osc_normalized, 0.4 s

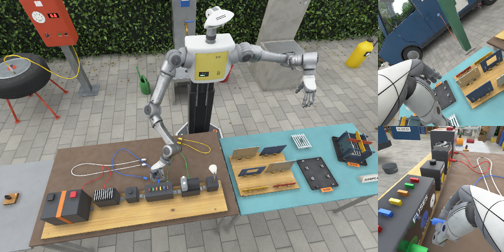R 693 -425 855, 53 7 -85, -3 -99 -10, 1, tips 18 39 122, 19 62 123, 7 49 67, -11 47 60. L 441 510 1243, 0 0 -100, -100 0 0, 104, tips 9 10 133, 25 -112 135, 6 -113 135, -11 -113 131. Base. Camera 1230 -308 2114, -61 9 -79, 14 99 1

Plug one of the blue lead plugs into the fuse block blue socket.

[0.066, 0.003, 0.003, 0.000, 0.000, 0.000, 1.00, 0.000, 0.000, 0.000, 0.000, 0.000, 0.000, 0.000, 0.000, 0.000, 0.000, 0.000, 0.000, 0.000, 0.000, 0.000, 0.000, 0.000, 0.000, -1.00, 0.000, 0.000, 0.000, 0.000, 0.000, 0.000, 0.000, 0.000, 0.000, 0.000, 0.000, 0.000, 0.000, 0.000, 0.000]
